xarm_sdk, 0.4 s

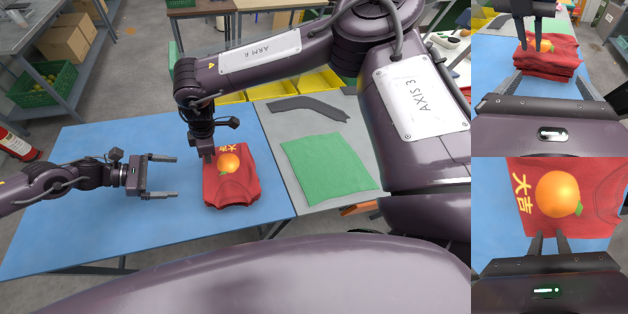R 469 3 117, 0 2 -100, -100 1 0, 26. L 417 116 119, -1 -91 -41, -100 1 0, 110. Base. Camera 125 -13 608, 54 -12 -83, -22 -98 0
right.set_servo_cartesian([469.5, 2.7, 117.2, 179.8, 1.0, -90.4])
right.set_gripper_position(203)
left.set_servo_cartesian([417.0, 115.9, 119.0, -179.6, -66.0, -91.0])
left.set_gripper_position(849)
base.move(0.0, 0.0, 0.0)

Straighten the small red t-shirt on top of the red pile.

right.set_servo_cartesian([470.2, 3.1, 94.2, 179.9, 1.1, -90.3])
left.set_servo_cartesian([417.0, 116.0, 119.1, -179.6, -66.1, -91.1])
base.move(0.0, -0.1, 0.0)
